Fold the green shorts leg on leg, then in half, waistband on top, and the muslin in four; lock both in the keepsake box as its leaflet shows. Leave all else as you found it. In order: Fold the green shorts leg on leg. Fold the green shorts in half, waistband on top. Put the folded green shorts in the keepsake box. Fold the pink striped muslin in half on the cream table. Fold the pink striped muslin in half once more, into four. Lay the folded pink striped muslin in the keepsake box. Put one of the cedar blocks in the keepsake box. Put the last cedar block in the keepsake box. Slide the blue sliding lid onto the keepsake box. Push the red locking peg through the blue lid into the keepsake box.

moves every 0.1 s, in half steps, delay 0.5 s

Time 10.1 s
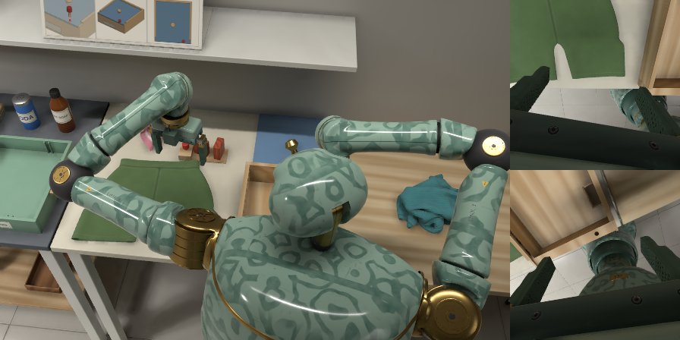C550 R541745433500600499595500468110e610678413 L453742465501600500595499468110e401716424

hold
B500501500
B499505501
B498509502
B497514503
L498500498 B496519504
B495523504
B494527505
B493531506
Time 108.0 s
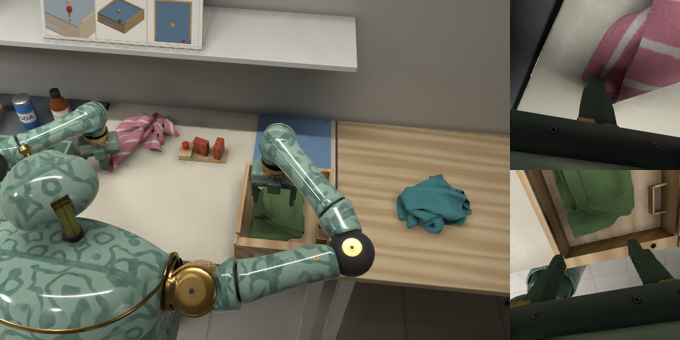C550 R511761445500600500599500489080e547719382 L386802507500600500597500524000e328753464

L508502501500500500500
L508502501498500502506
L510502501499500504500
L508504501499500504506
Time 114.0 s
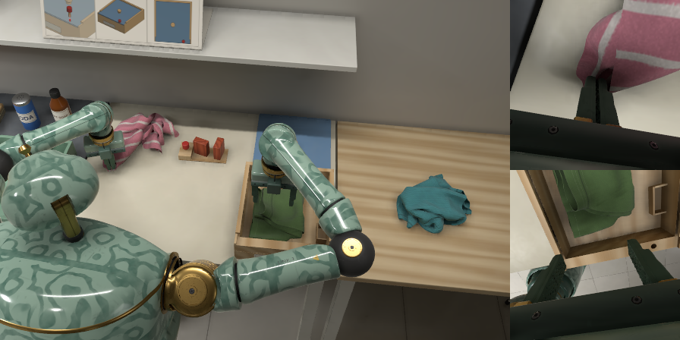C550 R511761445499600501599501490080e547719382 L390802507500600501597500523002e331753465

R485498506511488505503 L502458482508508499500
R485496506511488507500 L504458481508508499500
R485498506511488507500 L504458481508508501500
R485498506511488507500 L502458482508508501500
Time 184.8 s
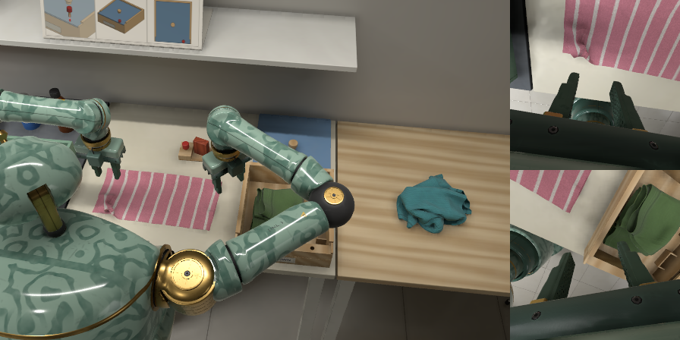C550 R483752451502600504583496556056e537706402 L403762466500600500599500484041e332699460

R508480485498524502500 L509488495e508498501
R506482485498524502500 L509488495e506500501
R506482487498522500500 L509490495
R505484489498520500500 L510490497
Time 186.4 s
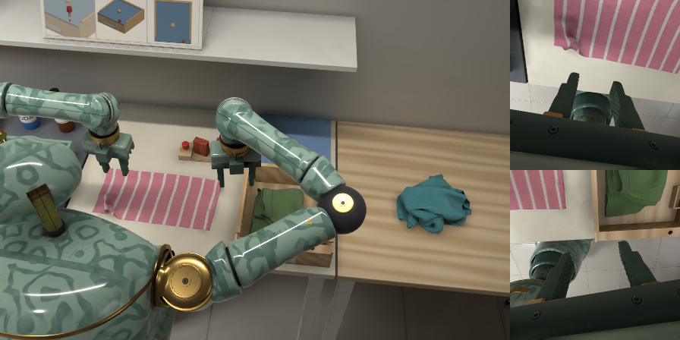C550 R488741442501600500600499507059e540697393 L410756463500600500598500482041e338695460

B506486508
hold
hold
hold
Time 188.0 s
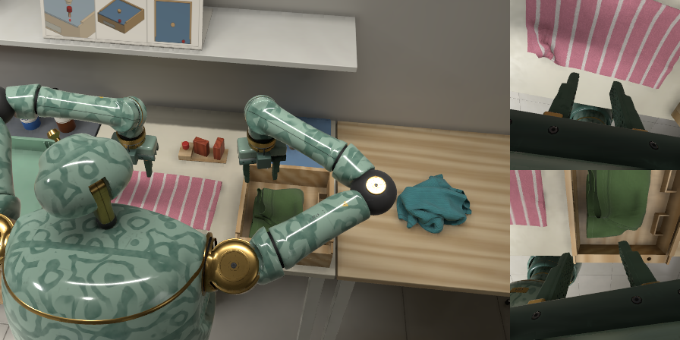C550 R503751454500600499599500514059e559704408 L423766469500600499599500489041e353697461

hold
hold
hold
R510500501500502500500 L531502504
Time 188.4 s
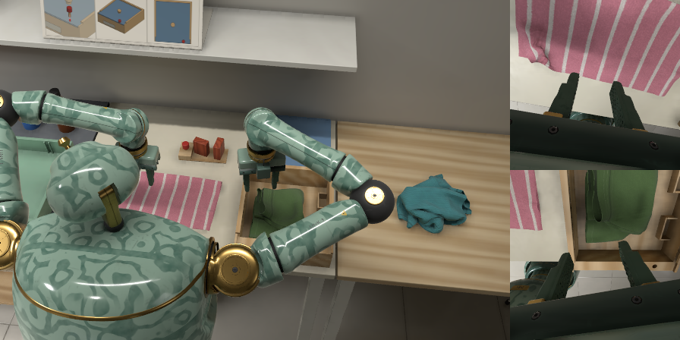C550 R503759453500600500599500514059e560713410 L423773469500600500599500489041e354701463

R522500499500504500500 L563504506
R532500500500506500500 L586512507
R536500501500508500500 L588520509
R536500499500508500500 L586530509
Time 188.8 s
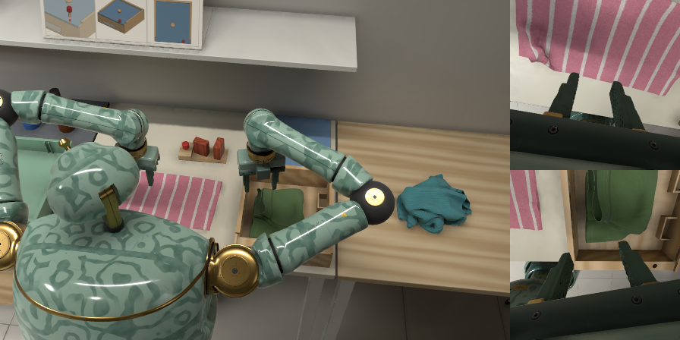C550 R503758453501600500599499514059e560714410 L423773469500600500599500489041e354700463

R538500499500508500500 L584538507
R540500501500508500500 L577544506
R538500501500508500500 L567548505
R536500499500508500500 L555556503
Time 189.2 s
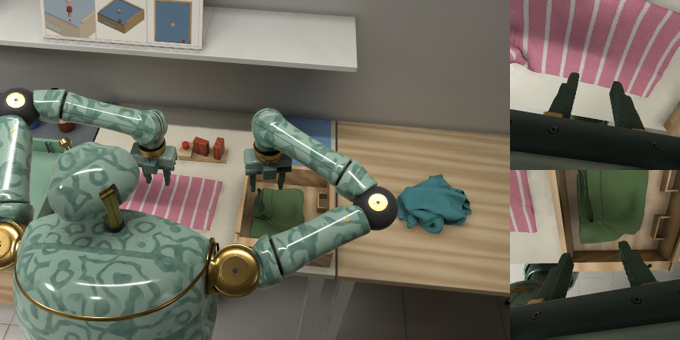C550 R508758453500600500599500510059e562715407 L437775470499600500599501489041e365701465

R534500500500508500500 L545564502500498498500
R532500500500508500500 L534568502
R526500501500506500500 L524564501
R514500500 L514540498
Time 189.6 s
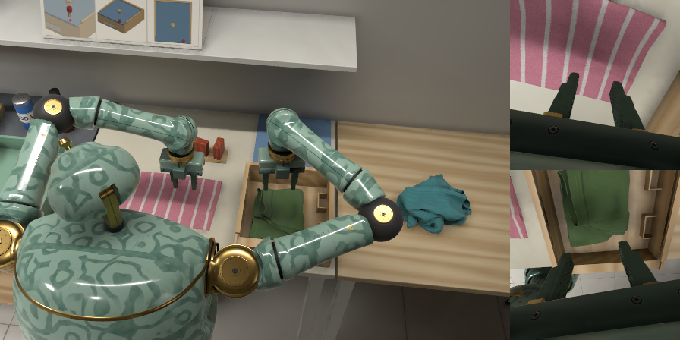C550 R516758454500600500600500504059e564718402 L453783472499600500599501489041e383707466

hold
hold
R500498498
hold
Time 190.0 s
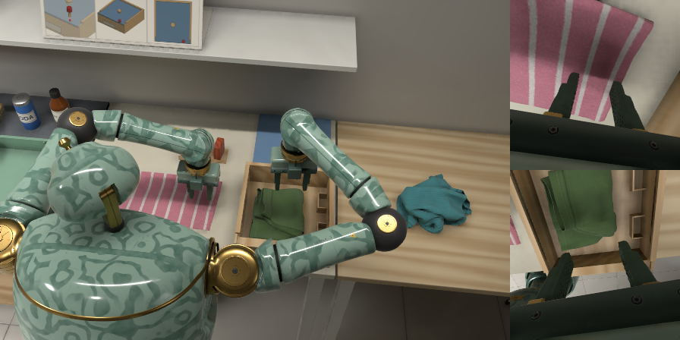C550 R523759454500600500600500499059e565720397 L462796473499600499599501490041e394717466

hold
L500508500
L500516500
L500514498
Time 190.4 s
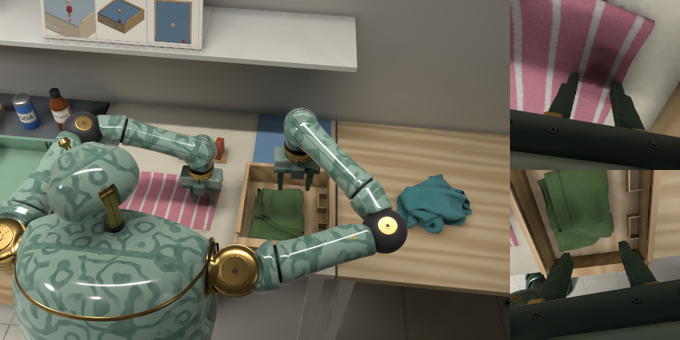C550 R524759454500600500600500498059e566720397 L463800473500600500599500490041e396721466

hold
hold
hold
L500500500
L500504500
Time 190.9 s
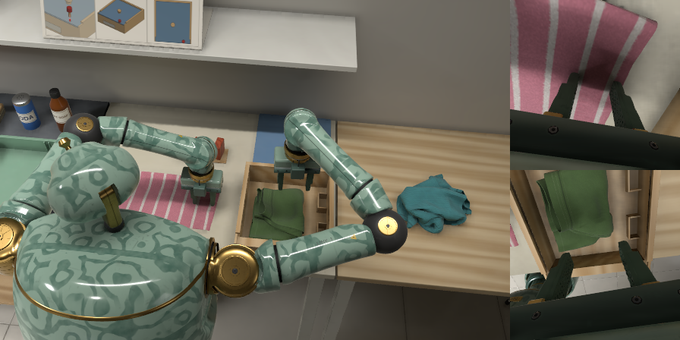C550 R524759454500600500600500498059e566720396 L463802473500600500599500490041e396722467

hold
hold
hold
L498502500
L498504500
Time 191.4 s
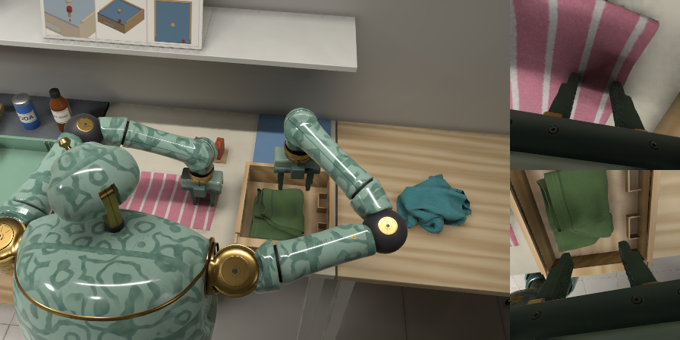C550 R524759454500600500600500498059e566720396 L463802473500600500599500490041e396723467

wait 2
L498504498500500500497
L496504499500500502490
L496504501500500502495
L494504501
hold
L494504501500500502495
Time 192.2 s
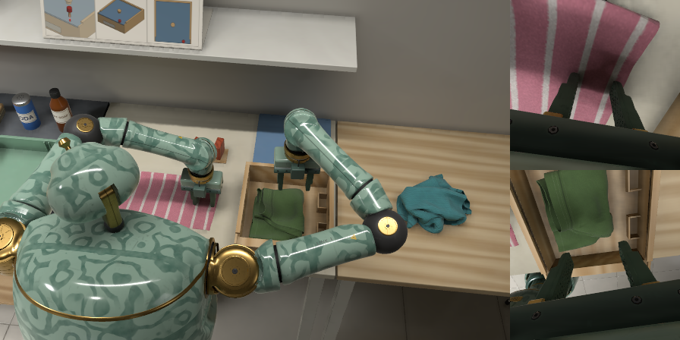C550 R524759454500600500600500498059e566720396 L463802473500600500599500490040e396723467

hold
L494504501500500502492
hold
L494504499500500500497
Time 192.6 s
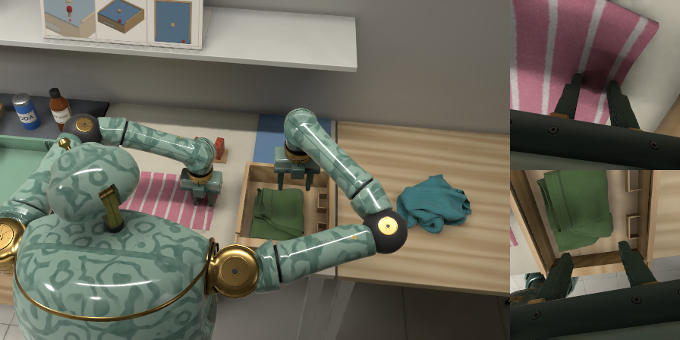C550 R524759454500600500600500498059e566720396 L463802473500600500599500490033e396723467

L494504499
L494504501500500502495
L494504501
L494504501500500502497
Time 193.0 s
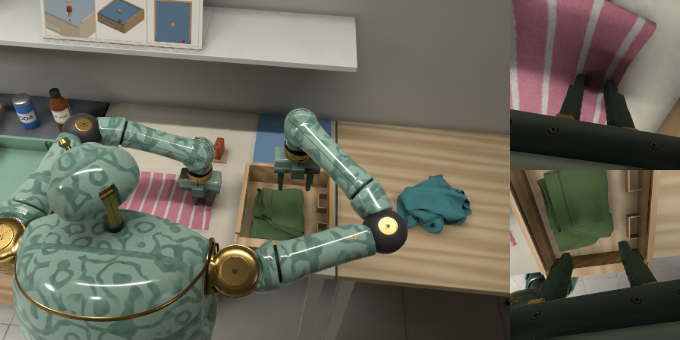C550 R524759454500600500600500498059e566720396 L462802473500600500599500490026e395723467

hold
L494504499500500500496
hold
L494504499500500502494
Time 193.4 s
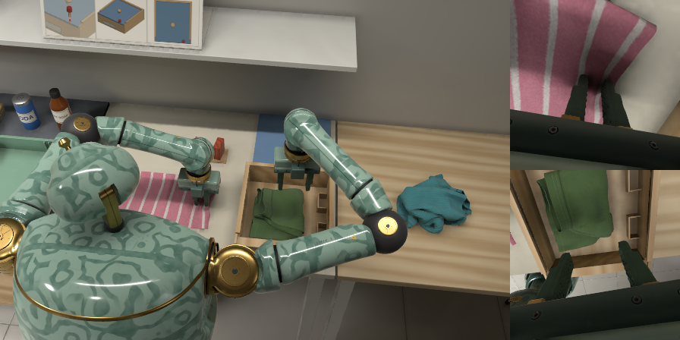C550 R524759454500600500600500498059e566720396 L462802473500600500599500489018e394723467

L490504501500500502494
L488504502500500502495
L490504501
hold
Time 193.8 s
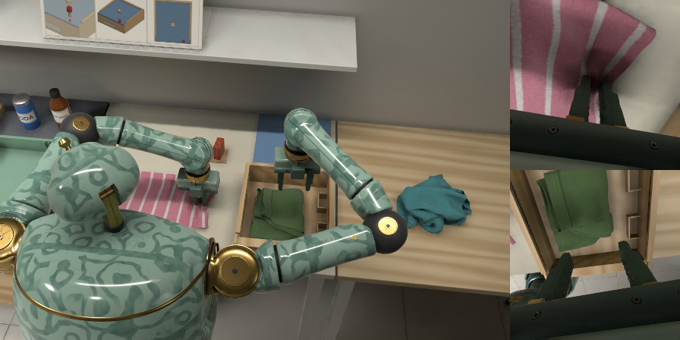C550 R524759454500600500600500498059e566720396 L461802473501600500599499489012e394722467

hold
hold
L496496499500500500500
L496486499
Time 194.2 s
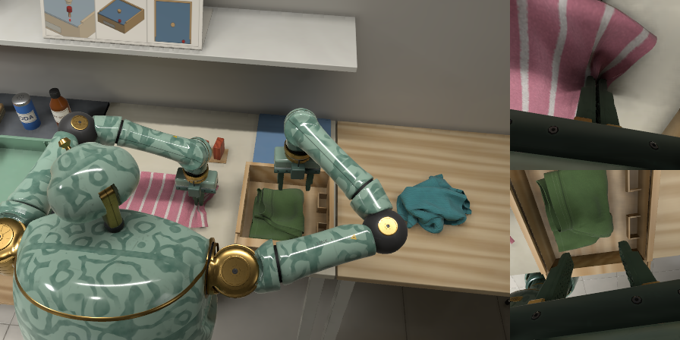C550 R524759454500600500600500498059e566720396 L460802474500600500599500489002e393722468

L498478498
L498476498
L494476501500500498500
L492476501
L490474501500500498500
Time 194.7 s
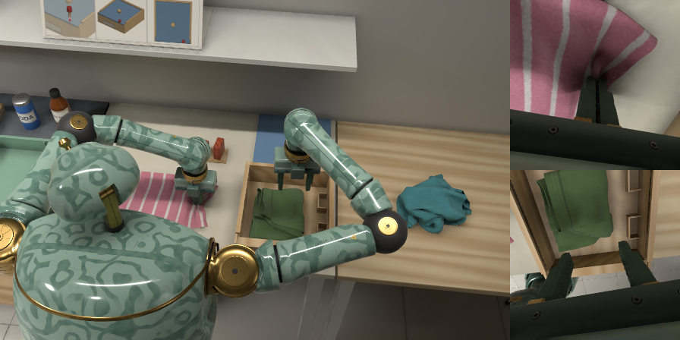C550 R524759454500600500600500498059e566720396 L459802474500600500599500490002e392722468

L488472500499500496500
L484470502499500494500
L480470503499500494500
L476470503499500494500
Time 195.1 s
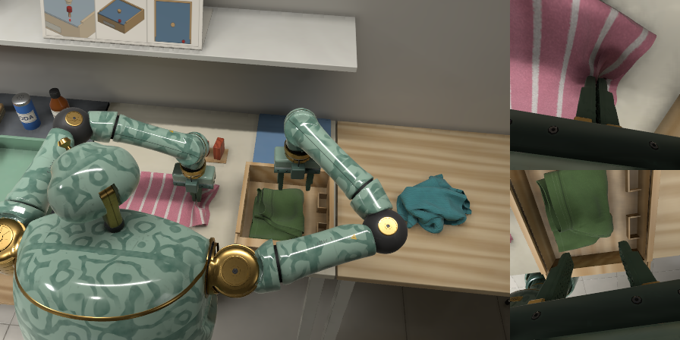C550 R524759454500600500600500498059e566720396 L458797474501600500599499489002e391719468

L474470501499500494500
L470472502497500492500
L470474502497500492500
L480484503499500494500
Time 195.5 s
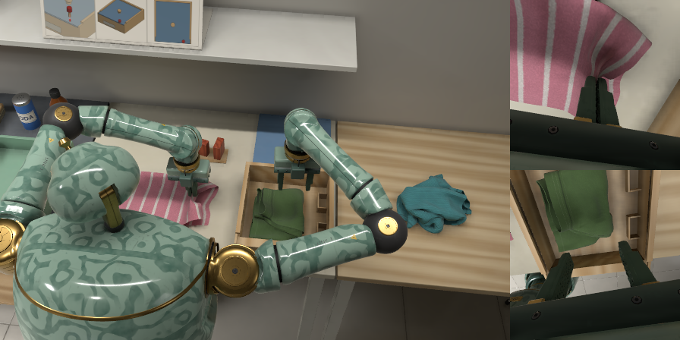C550 R524759454500600500600500498059e566720396 L455791474504600500599496489002e386715468

L492494501
hold
hold
hold
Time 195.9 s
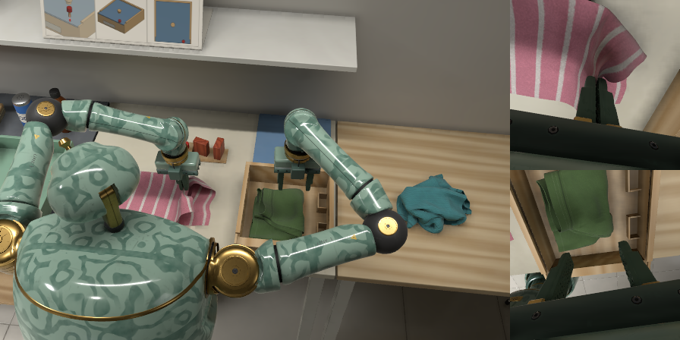C550 R524759454500600500600500498059e566720396 L450785475509600499599490489002e377712469

L500498498
hold
hold
hold
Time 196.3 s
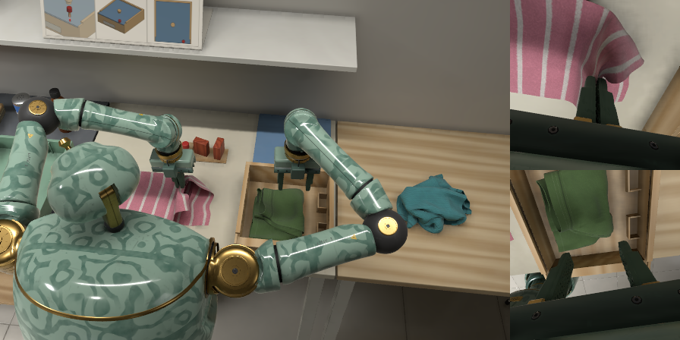C550 R524759454500600500600500498059e566720396 L448784475511599499599489489002e372711469

hold
hold
hold
hold
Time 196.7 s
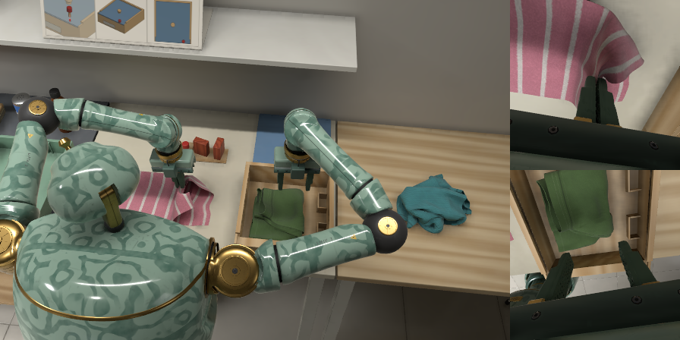C550 R524759454500600500600500498059e566720396 L448784475511599499599489489002e373711469

hold
hold
L508506499
L516512496500500502500
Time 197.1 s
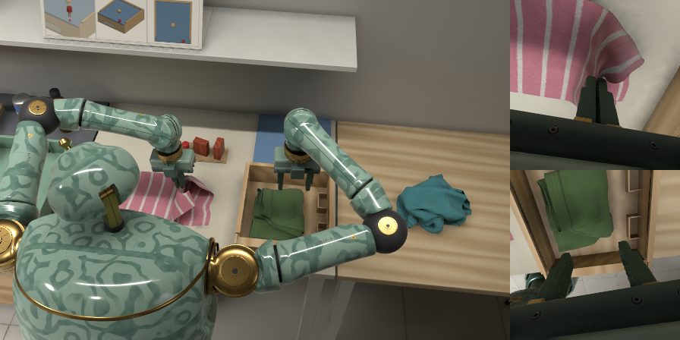C550 R524759454500600500600500498059e566720396 L448784475511599499599489489002e373711469

L522516495501500504500
L524516497501500504500
L524520497501500504500
L522524495501500504500
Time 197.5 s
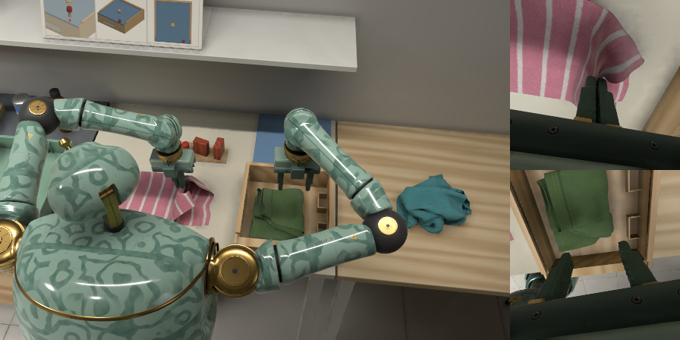C550 R524759454500600500600500498059e566720396 L448784475511599499599489489002e373711469

L522526495503500504500
L522526495503500504500
L522526495501500504500
L520528495501500504500
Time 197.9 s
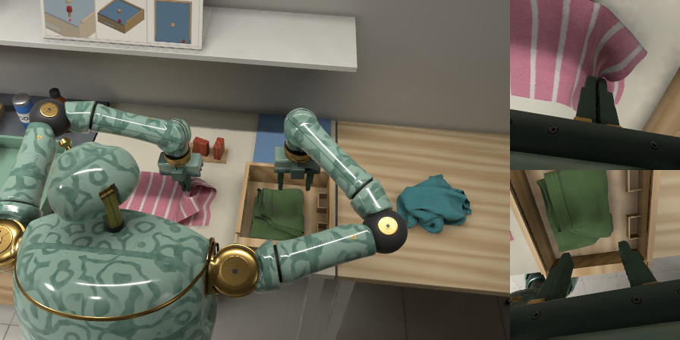C550 R524759454500600500600500498059e566720396 L453787474508600499599492489002e378713469

L516528498
L514526498500500502500
L512524496500500502500
L510520499
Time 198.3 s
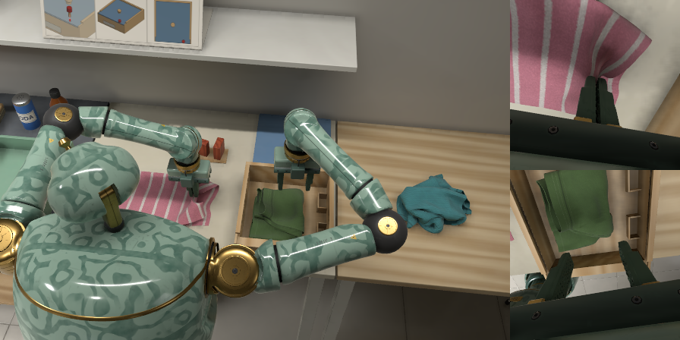C550 R524759454500600500600500498059e566720396 L457793474505600499599495489002e385716468

hold
hold
hold
L500500498
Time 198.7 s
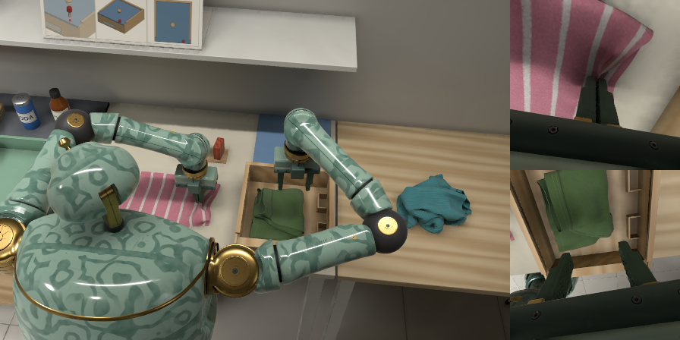C550 R524759454500600500600500498059e566720396 L461799473503600499599497489002e391720468

L500500498500500502511
L506504499
L512506498500500500509
L512504496
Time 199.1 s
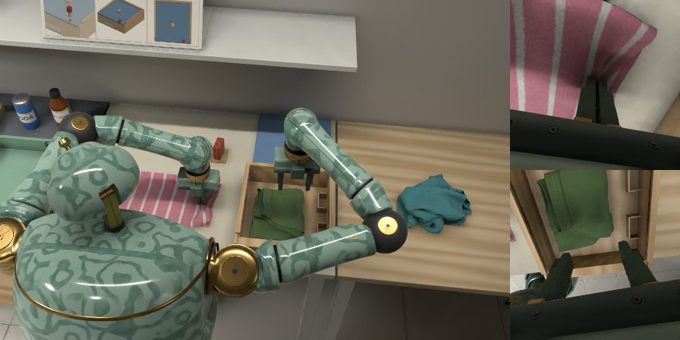C550 R524759454500600500600500498059e566720396 L462801473502600500599498489002e393722468

L510500497500500500508
L510500497
L510500499500500500508
L510500499
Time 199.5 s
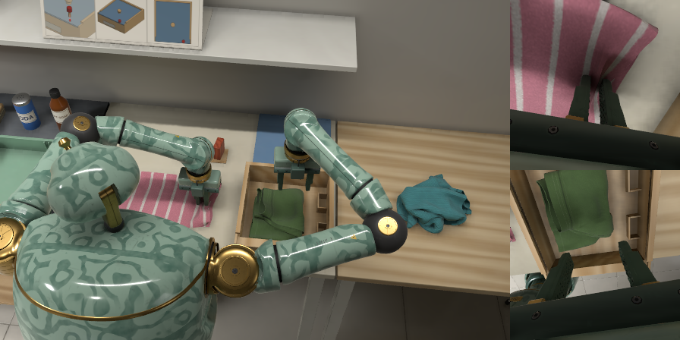C550 R524759454500600500600500498059e566720396 L463802473501600500599498489021e394722467

L508500499500500500507
L508498497
L508498499
L504490499
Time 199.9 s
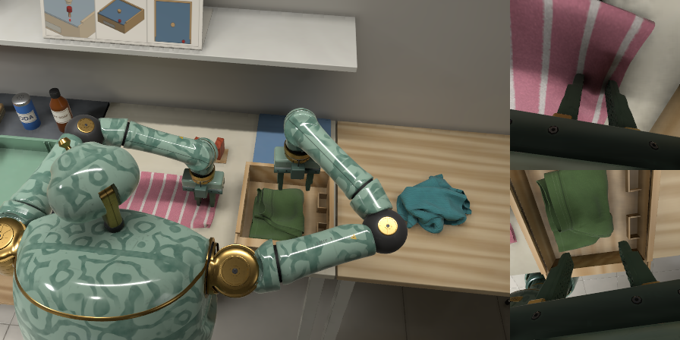C550 R524759454500600500600500498059e566720396 L465802473501600499599498489037e396724467

L498482498502500498506
L488476500
L482474502500500500500
L486482502
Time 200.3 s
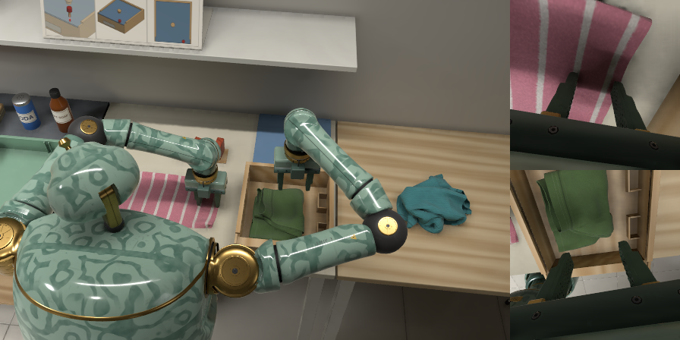C550 R524759454500600500600500498059e566720396 L467802473501600499599498489044e398724466

hold
hold
hold
L500504498
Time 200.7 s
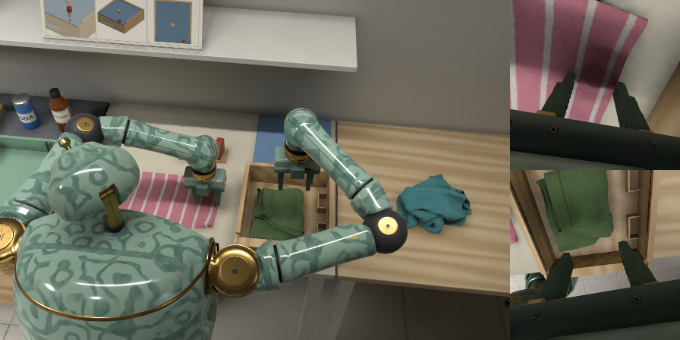C550 R524759454500600500600500498059e566720396 L466799473502600500599498489050e397722466

L498508498
L498512500
L498514500
L498514498
L498512498
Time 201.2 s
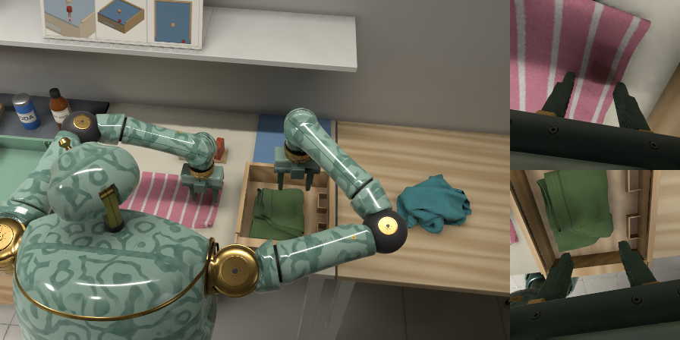C550 R524759454500600500600500498059e566720396 L465797473502600500599498489050e395720467

hold
hold
hold
hold
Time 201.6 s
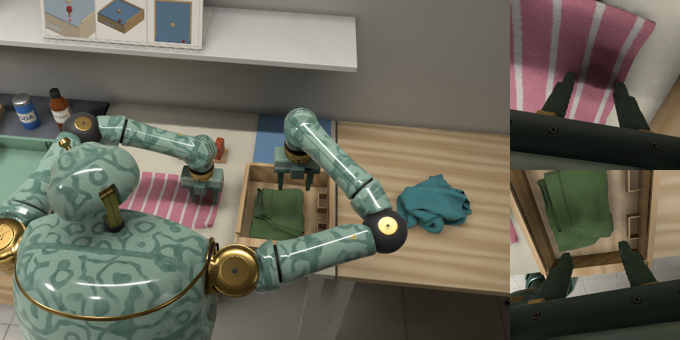C550 R524759454500600500600500498059e566720396 L464800473502600500599498489050e395722467

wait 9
L500504500
L500508500
L500510498
L500508498
hold
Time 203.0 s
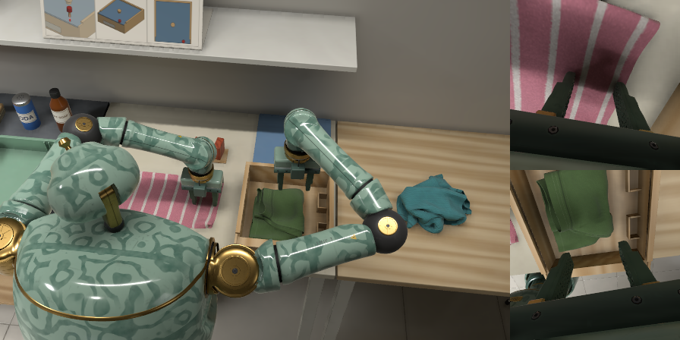C550 R524759454500600500600500498059e566720396 L464801473502600500599498489050e395723467

hold
hold
hold
hold
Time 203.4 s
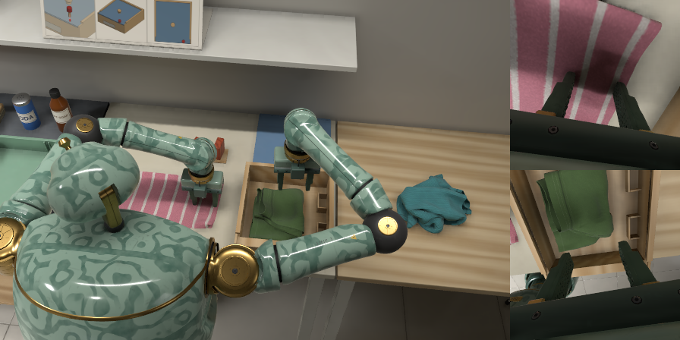C550 R524758454500600500600500498059e566720396 L464802473502600500599498489050e396724467

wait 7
L498508498500500500496
hold
L500506498500500500497
hold
L498508498500500500497
hold
L498506498500500500496
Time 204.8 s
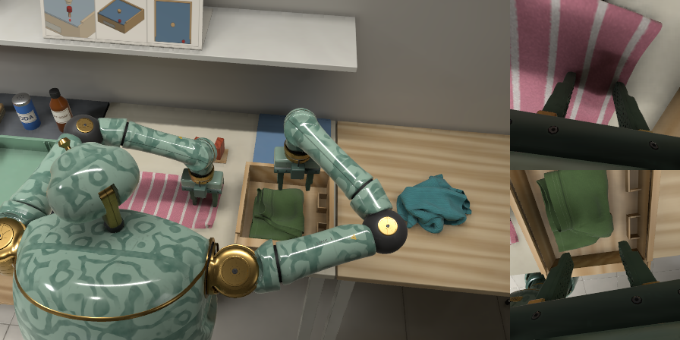C550 R524758454500600500600500498059e566720396 L464802473502600500599498489046e396724467

hold
L500508500500500500497
hold
L498508498500500500497
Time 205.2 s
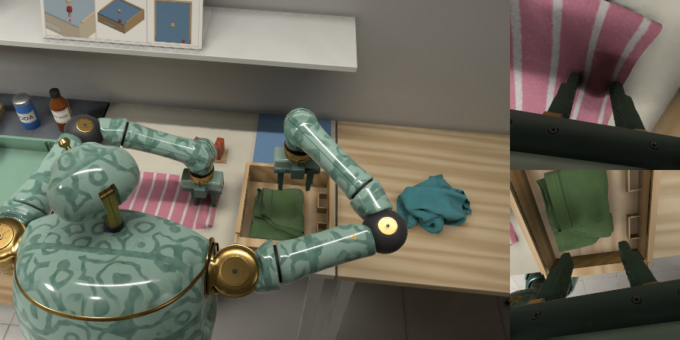C550 R524759454500600500600500498059e566720396 L464802473502600500599498489041e396724467

hold
L498508500500500500496
hold
L498508500500500500497
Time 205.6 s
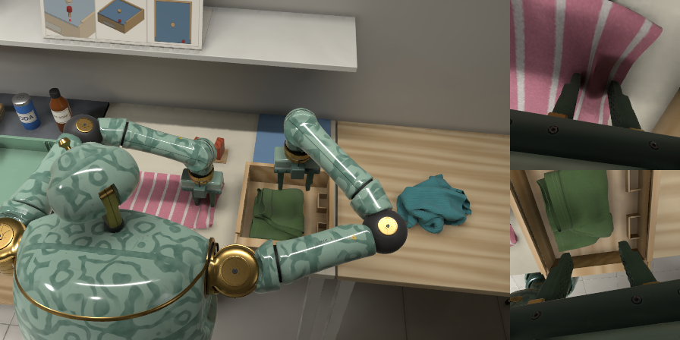C550 R524758454500600500600500498059e566720396 L464802473502600500599498489035e396724467

hold
L498508498500500500497
hold
L498508498500500500496
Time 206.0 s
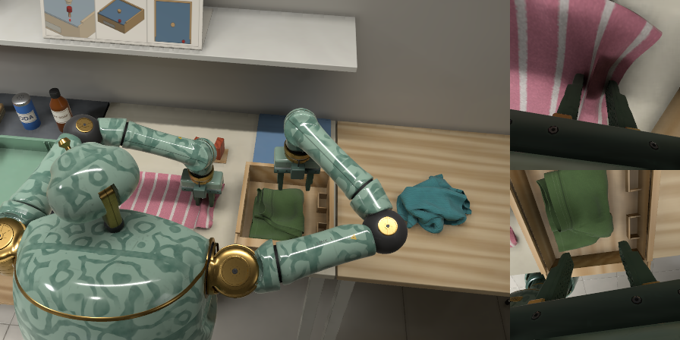C550 R524758454500600500600500498059e566720396 L464802473502600500599498489029e396724467

hold
L500508500500500500497
hold
L498508498500500500497
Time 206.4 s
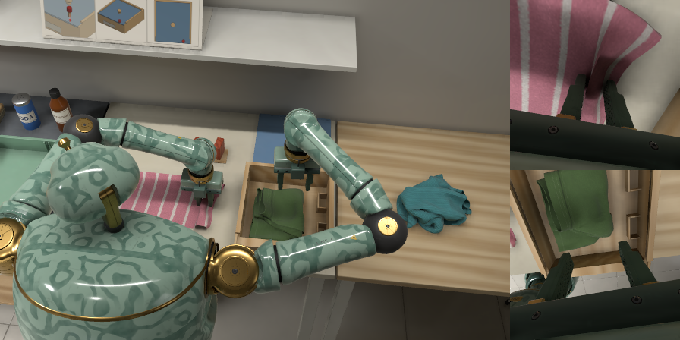C550 R524758454500600500600500498059e566720396 L464802473502600500599498489024e395724467

hold
L498508500500500500496
hold
L498508500500500502493
